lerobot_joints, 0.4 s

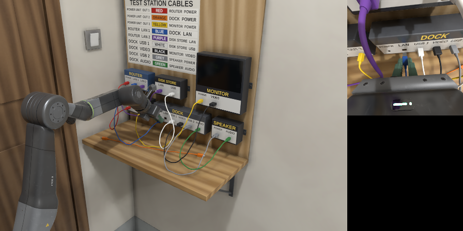R joints -13 26 66 -14 43 19, 726 55 908, 72 1 -69, 1 -100 0, 14. Torso joints 125. Base. Camera -201 -777 1426, 72 58 -37, 63 -78 0
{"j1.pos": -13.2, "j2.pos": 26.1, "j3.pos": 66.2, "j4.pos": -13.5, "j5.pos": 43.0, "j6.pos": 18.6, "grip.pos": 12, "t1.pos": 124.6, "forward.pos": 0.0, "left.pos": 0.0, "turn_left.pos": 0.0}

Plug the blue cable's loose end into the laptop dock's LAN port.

{"j1.pos": -13.2, "j2.pos": 26.2, "j3.pos": 66.1, "j4.pos": -13.7, "j5.pos": 43.0, "j6.pos": 18.6, "grip.pos": 0, "t1.pos": 124.6, "forward.pos": -0.1, "left.pos": 0.0, "turn_left.pos": 0.0}
